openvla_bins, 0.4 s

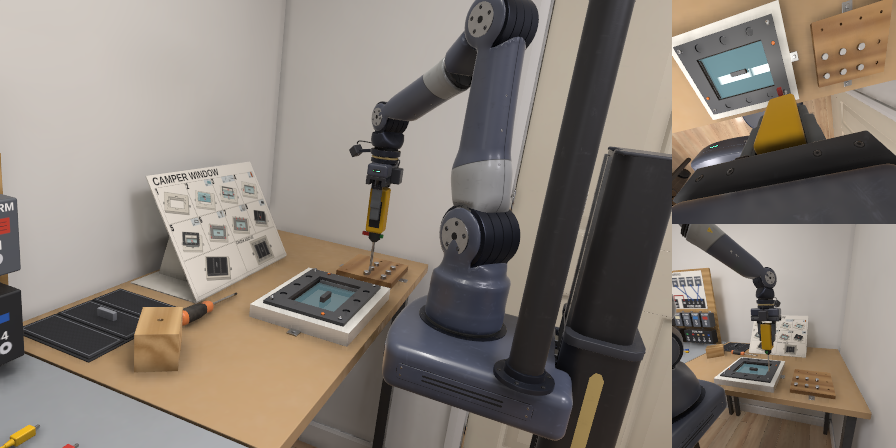R 100 -27 1171, -11 96 25, 35 -20 91, 42. Base. Camera 481, 11 -96 -25

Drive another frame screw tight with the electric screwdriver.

67 114 152 128 133 129 74 128 128 128
